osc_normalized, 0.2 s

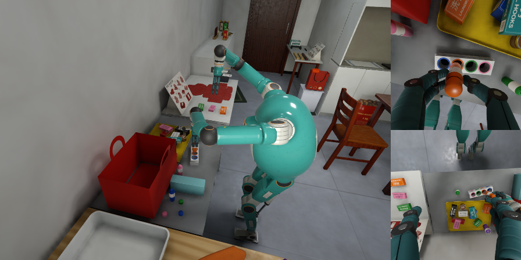R 407 -169 449, 0 0 -100, 0 100 0, 126, tips 0 -75 146, 12 74 147, -12 74 147. L 490 59 138, 0 -1 -100, 26 -97 1, 22, tips 0 19 145, 12 -21 147, -12 -20 146. Base. Camera 254 1112 986, 18 -80 -57, -97 -24 3

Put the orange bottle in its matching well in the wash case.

[0.000, 0.000, 0.000, 0.000, 0.000, 0.000, -1.00, 0.000, 0.000, 0.000, 0.000, 0.000, 0.000, 0.000, 0.000, 0.000, 0.008, -0.037, -0.060, 0.000, 0.000, 0.000, 0.88, 0.000, 0.000, 0.000, 0.000, 0.000, 0.000, 0.000, 0.000, 0.000, 0.000, 0.000, 0.000]
